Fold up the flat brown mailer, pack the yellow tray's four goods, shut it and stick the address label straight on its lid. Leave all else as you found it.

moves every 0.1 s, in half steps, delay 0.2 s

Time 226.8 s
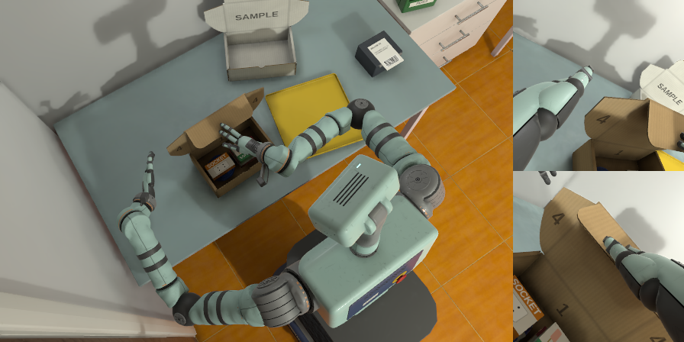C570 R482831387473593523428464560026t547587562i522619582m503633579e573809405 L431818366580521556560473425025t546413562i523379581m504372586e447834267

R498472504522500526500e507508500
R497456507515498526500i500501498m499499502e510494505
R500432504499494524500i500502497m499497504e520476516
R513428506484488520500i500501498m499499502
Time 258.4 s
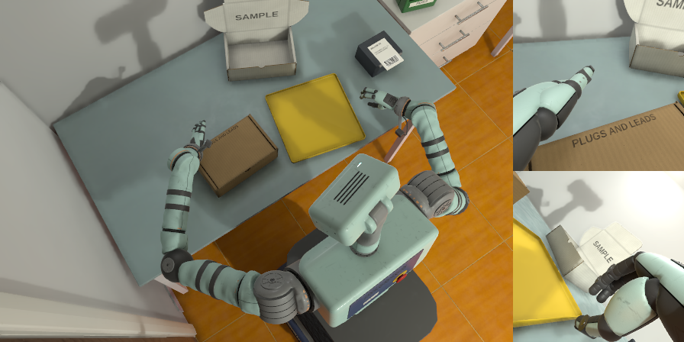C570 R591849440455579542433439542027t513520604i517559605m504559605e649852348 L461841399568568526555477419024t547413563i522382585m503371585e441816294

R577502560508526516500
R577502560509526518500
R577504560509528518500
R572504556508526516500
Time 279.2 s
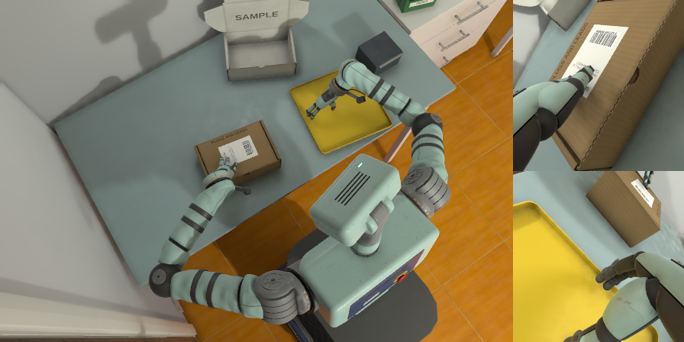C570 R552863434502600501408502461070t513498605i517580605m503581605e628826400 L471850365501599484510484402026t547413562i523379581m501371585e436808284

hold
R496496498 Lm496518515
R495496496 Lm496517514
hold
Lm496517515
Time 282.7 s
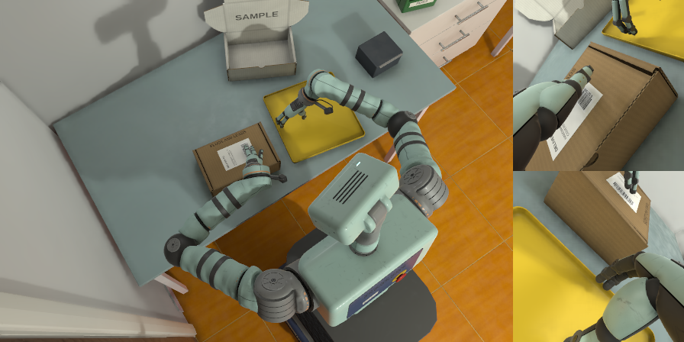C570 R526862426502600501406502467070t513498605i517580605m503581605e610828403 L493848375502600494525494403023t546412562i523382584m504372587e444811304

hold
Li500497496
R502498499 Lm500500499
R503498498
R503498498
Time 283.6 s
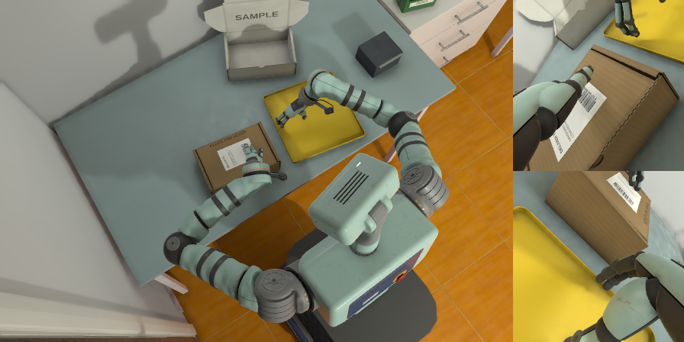C570 R526862426502600501406502467070t513498605i517580605m503581605e610828403 L493847375502600493525493404023t546412562i522382584m504372586e443810305

R540414481i500507499e539460516 L497456459506504501500
R541412483e536456515 L497456459506504501500
R541414483 L497458462506504501500
R538420485t500499500 L496462464504504502500
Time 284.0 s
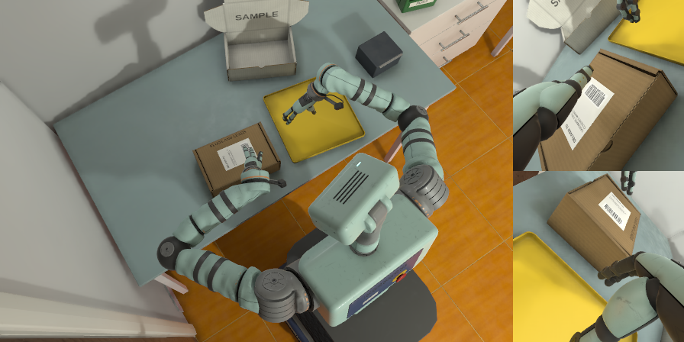C570 R533847423502600501406502467081t513490604i518588605m503589605e617823405 L493840368501600497523497403023t546412562i522382584m504372585e440806301

R524450489 L499476477
R508480495 L499490491500500500500
hold
hold
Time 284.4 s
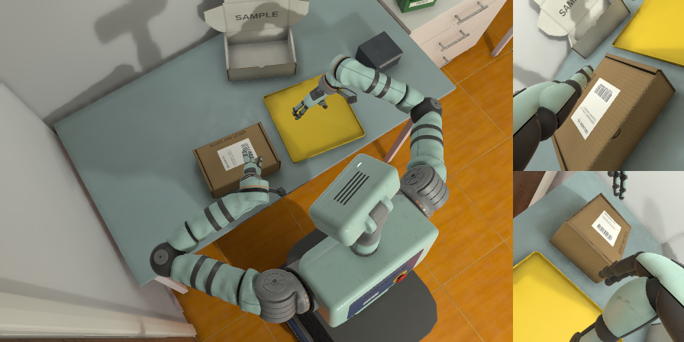C570 R540834421502600501406502467081t513489603i518589604m503590605e624814407 L492833362500600500521500402023t546412562i522382584m504372585e437801296

hold
hold
hold
hold
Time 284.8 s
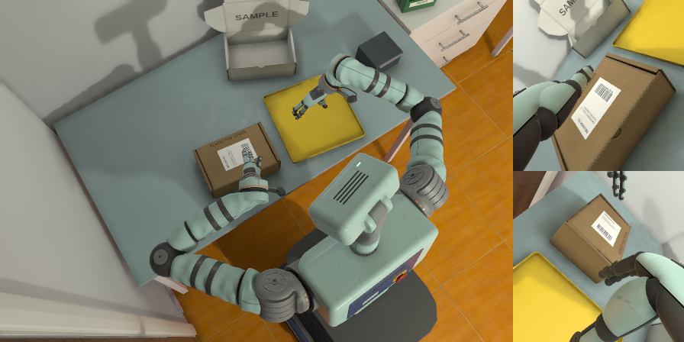C570 R539834421502600501406502467081t513489603i518589604m503590605e624813407 L492833363500600500521500402023t546412562i522382584m504372585e437801296

hold
hold
hold
hold
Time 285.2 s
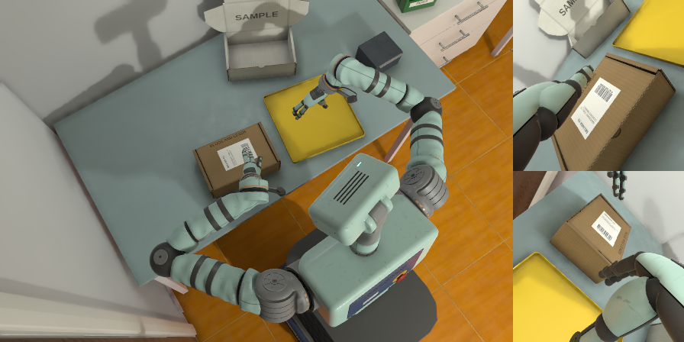C570 R539834421502600501406502467081t513489603i518589604m503590605e624813407 L492833363500600500521500402023t546412562i522382584m504372585e437801296

hold
hold
hold
hold
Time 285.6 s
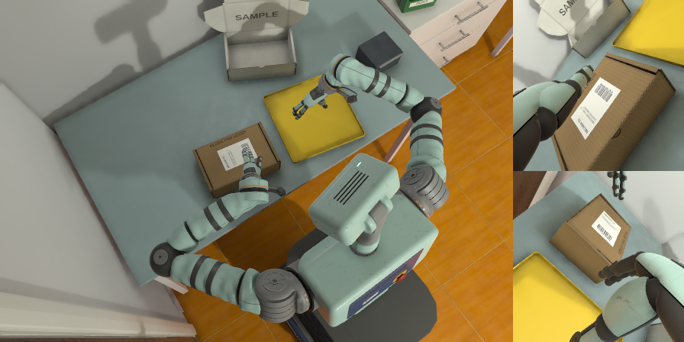C570 R539834421502600501406502467081t513489603i518589604m503590605e624813407 L492833363500600500521500402023t546412562i522382584m504372585e437801296

done
